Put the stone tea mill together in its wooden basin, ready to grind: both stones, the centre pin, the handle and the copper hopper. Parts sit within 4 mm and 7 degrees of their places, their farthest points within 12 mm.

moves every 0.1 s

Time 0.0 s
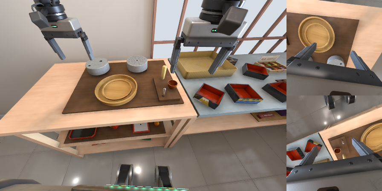C549 R538543316500600500400500503110e602500285 L432548344500600500400500502110e394504284

hold
B505500500
B518500500
B532500500
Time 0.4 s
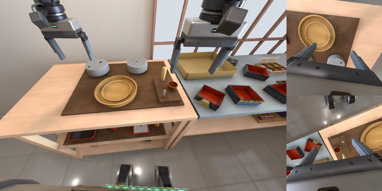C548 R538542316500600500400500503110e602500284 L432547344500600500400500502110e394504283

B538500500
B531500500
B516500501
B503500510
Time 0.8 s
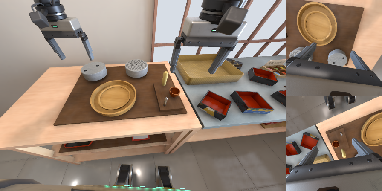C549 R538543316500600500400500503110e602500284 L432548344500600500400500502110e394504284

B498500525
L499500499 B498500537
R499500501 B499500537
L499500500 B500500524
